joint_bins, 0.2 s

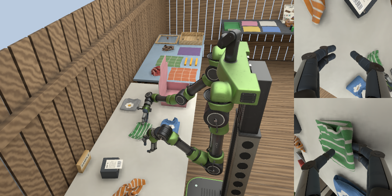R joints 22 34 43 73 -105 67, 623 -241 38, 9 61 -79, 2 -79 -61, 39, tips 0 -29 146, 12 28 147, -12 28 147. L joints -5 -9 137 22 -75 144, 481 151 187, 34 0 -94, 71 -65 26, 36, tips 0 27 145, 12 -26 146, -12 -26 146. Torso joints 635. Base. Camera 152 1161 1299, 24 -79 -56, -97 -24 -7

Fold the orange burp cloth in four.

127 121 156 121 126 146 79 128 128 128 128 128 128 128 128 128 128 128 128 128 128 128 73 128 128 128 128 128 128 128 128 128 128 128 128 128
